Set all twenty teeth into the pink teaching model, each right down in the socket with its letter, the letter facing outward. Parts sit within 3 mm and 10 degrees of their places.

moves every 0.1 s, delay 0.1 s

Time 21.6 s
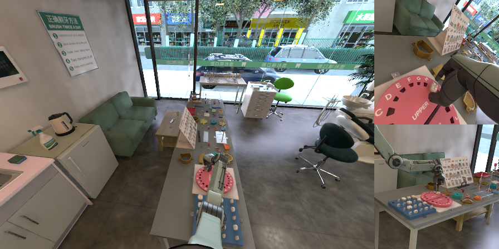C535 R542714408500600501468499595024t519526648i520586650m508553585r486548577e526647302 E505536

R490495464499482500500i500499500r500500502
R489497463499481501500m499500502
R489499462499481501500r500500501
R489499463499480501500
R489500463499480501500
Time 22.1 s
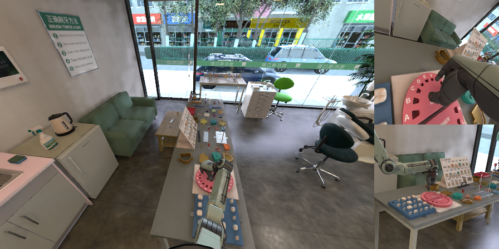C535 R536712388501600501438500578022t519527648i520585650m508552589r486548580e524655290 E505536

R489501463499481501500
R489502462499481500500
R489502462499481500500
R489503463499481501500
R490504465499482501500
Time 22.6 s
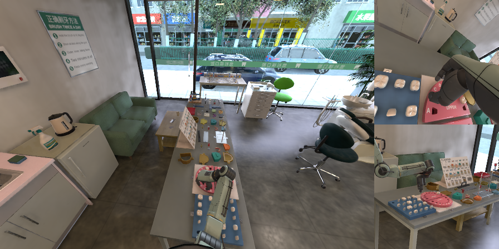C535 R529712367501600501414500551022t520527648i520585650m508552589r486548580e521660280 E505536

R491505468499483500500
R491507471498485500500
R492508474499486501500
R493511477499488501500
R494514482499491500500
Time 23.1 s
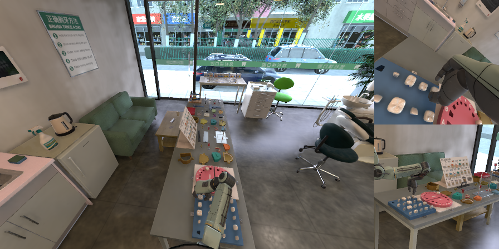C535 R525715352500600501403500525022t520527648i520585650m508552589r486548580e518663272 E505536

R496517489499495500500
R499519497
R501516500
R501512500
R500506500
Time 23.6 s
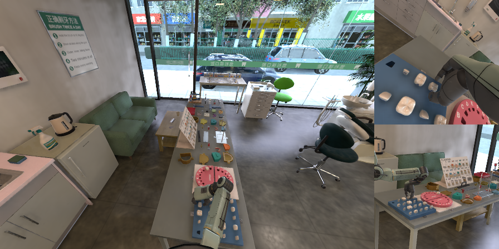C535 R523724347500600500401500517022t520527648i520585650m508552589r486548580e517664270 E505536

hold
hold
Rt500502501i500496500
R500500501t500504501i500494500
Rt500504500
Rt500506500i501494500
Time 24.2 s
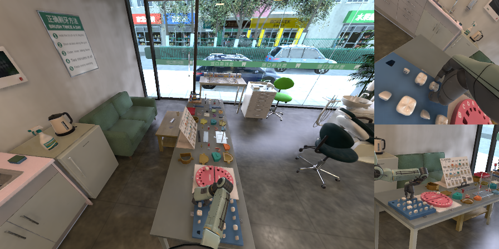C535 R523725347500600500401500517019t520528649i520582650m508552589r486548580e517664270 E505536

Rt500505500i501494500
Rt500505500i501494500
Rt500505500i500494500
Rt500501499i500498499
Rt500507498i500493498m500500499r500500499
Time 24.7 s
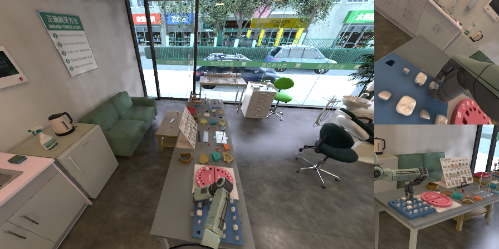C535 R523725347500600500401500517010t520535649i521575651m507552589r486548580e517664270 E505536

Rt501513496i502487495m501500496r500500496
Rt501517495i502484495
Rm500500496r500500496
R500498500m500500496r500500497
R500494500i503484495m500500496r500500497
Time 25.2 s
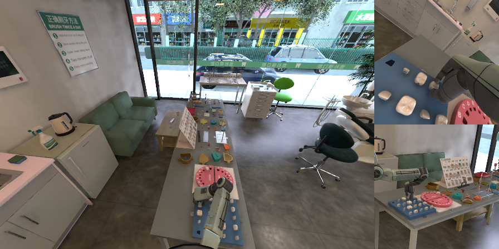C535 R523725347500600500401500517008t519536648i521574650m508553585r486548575e517664270 E505536

R500487500m500500496r500501497
R500481500m500500496r500501497
R504480503500503500500
R512481507500507500500t502516496m500500497r500501497
R519483512500512500500m500501497r500501497
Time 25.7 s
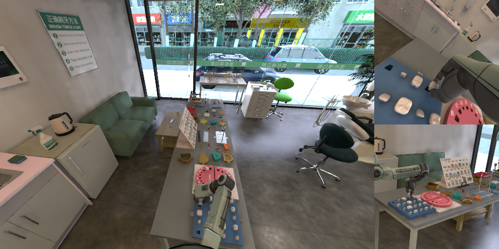C535 R524718348500600500402500519008t519536648i522574650m508553579r486549571e517664270 E505536

R523487514500515500500
R525490516500517500500m500501498r500501498
R526492517500517500500
R527493517500518500500
R527494516500519500500
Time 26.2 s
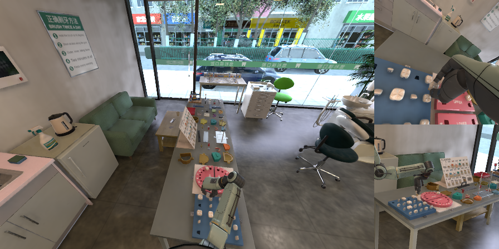C535 R538710357500600500413500549008t519536648i522574650m508554576r486551567e522662274 E505536

R527494517500518499500
R528496517500518499500
R527497517501518499500
R527498517501518499500
R526498516501518499500
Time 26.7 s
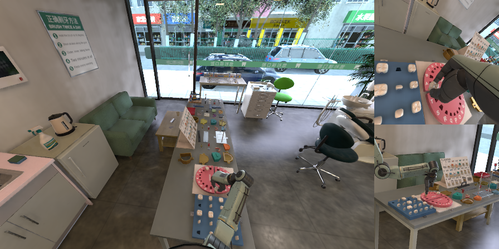C535 R554708366500600500435500576008t519536648i522574650m508554576r486551567e527660277 E505536

R525499515500517500500
R523500514500515500500
R520502513501514499500
R518503511501512499500
R515504509500511499500
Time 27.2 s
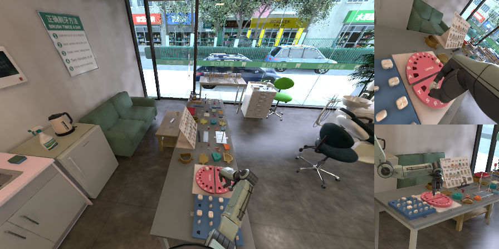C535 R567708374499600500461500592008t519536648i522574650m508554576r486551567e531658280 E505536

R511508507500508499500
R506514504500504499500
R503516502
R500514501
R500509500
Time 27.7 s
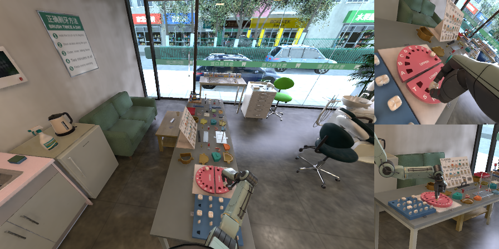C535 R571715377500600499470501595008t519536648i522574650m508554576r486551567e533656281 E505536

hold
R500500500501501500500
Rt503516496i502484495r500501500
hold
R500501500t504520494i503480493
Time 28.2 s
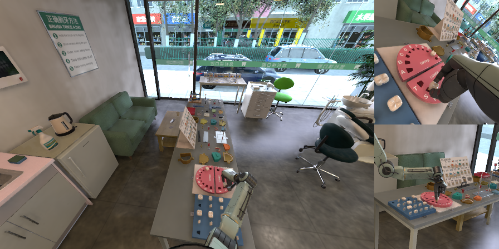C535 R571716377500600500471500596008t520536648i522574650m508554576r486552567e532657281 E505536

R499503500t503522493i503478492
R499505500t503523493i504477492
R500507500
R500508500
R500508500
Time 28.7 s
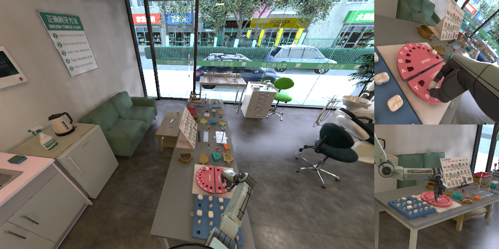C535 R571718377500600500471500596008t521537649i523574650m508554576r486552567e532657281 E505536

R500508500
R500509500
R499510500
R499511500
R499510499
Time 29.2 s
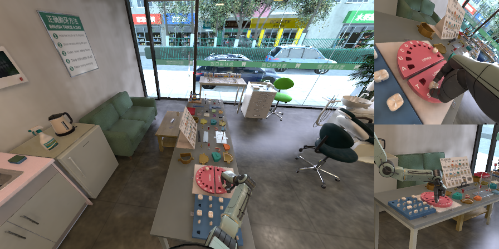C535 R571722377500600501471499596008t520537649i523573650m508554576r486552567e533656282 E505536

hold
hold
Rt503517495i501482494
R499503500t501506499i500494499
Rt500499500i500501500
R499502500
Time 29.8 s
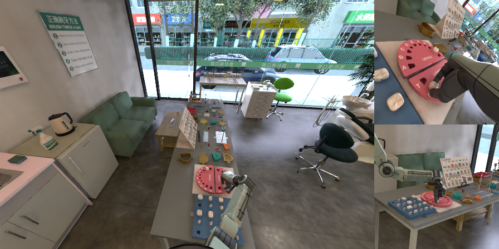C535 R571723377500600501471499596009t520535649i523574651m508554576r486552567e533656282 E505536

R499501499i500501500
R499499499t501500500i500501500
R500492500t500498500i500503500
R499485499500499500500t500494499i499508499m500499504r500498503
R497481496500497499500t500492499i498509499m500499507r500497507
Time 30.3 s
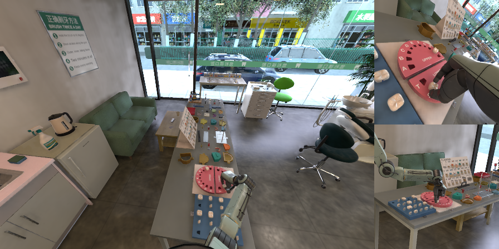C535 R571722377500600500471500596012t520534649i523576651m508554576r486552567e533656281 E505536

R494481492500495499500t500495500i498506500m500500507r500497509
R490486487500491499500i498502500m500500507r500498507
R487491482500487498500m500500507r500500505
R484494479501484498500t500501500r500500503
R482495476501483498500r500500502
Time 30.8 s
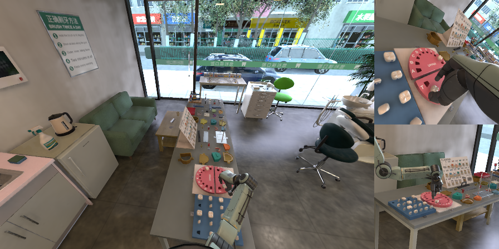C535 R566713370503600502455500589022t520527649i520585650m508553587r486548578e530659277 E505536

R482496475502483498500m500500502
R482498475502482498500r500500501
R483500475501482498500
R483500475501482498500
R482501474502482498500
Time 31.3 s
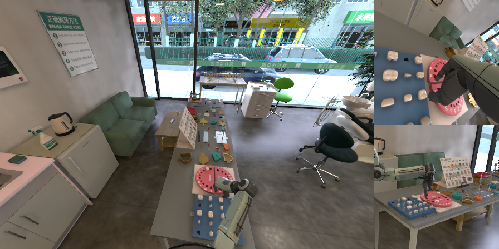C535 R556712357507599507428500569022t520528648i520585650m508553590r486548580e524663269 E505536

R482502474502482498500
R482502475502482499500
R483503476502483499500
R484505477502484499500
R485505479502485500500
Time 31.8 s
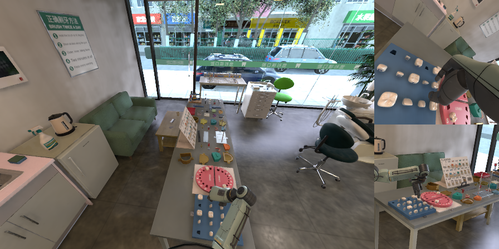C535 R547712344507599514410500544022t520528648i520585650m508553590r486548580e518666262 E505536

R487506481502486500500
R489508483502488500500
R490512485501490500500
R492515489501492500500
R496517493500495500500
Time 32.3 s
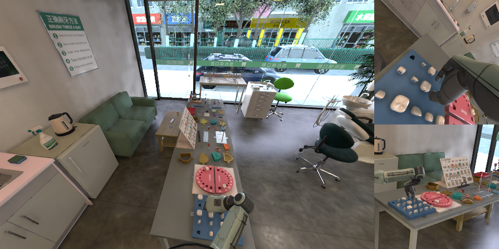C535 R540717334504598521402500519022t520528648i520585650m508553590r486548580e514667256 E505536

R499517498
R500515500
R500511500
R500506500
hold
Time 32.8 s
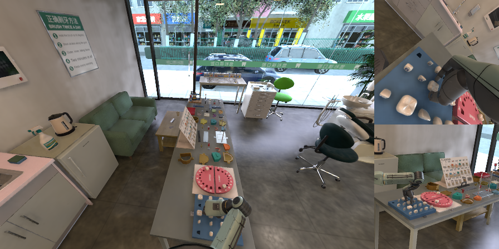C535 R539725332503598520401500516022t520528648i520585650m508553590r486548580e513667255 E505536

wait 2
Rt500503500i500497500
R501500500t500504500i500495500
Rt500504500
Rt499504500i500495500
Rt499504500i500495500
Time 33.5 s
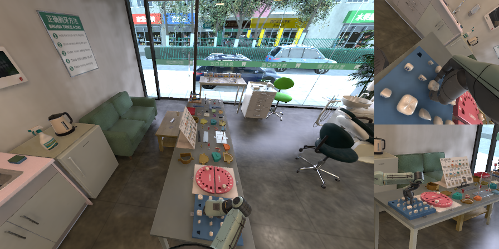C535 R539725333503598520401500516016t520531648i520581650m508553590r486548580e513667255 E505536

Rt500499500i500499500
Rt501505499i501494499m500500499r500500499
Rt502512497i502489497m500499496r500500496
Rt502517495i503484495
Ri502485495m500500496r500500496
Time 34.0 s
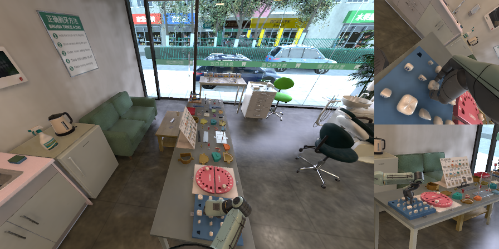C535 R539725333503598520401500516012t520533648i521577650m508552587r486548577e513667255 E505536

R500497500t501517496i502484495m500500496r500500497
R500493500m500500496r500500497
R500488500m500500496r500501497
R500482500m500500496r500501497
R502479504500504500500
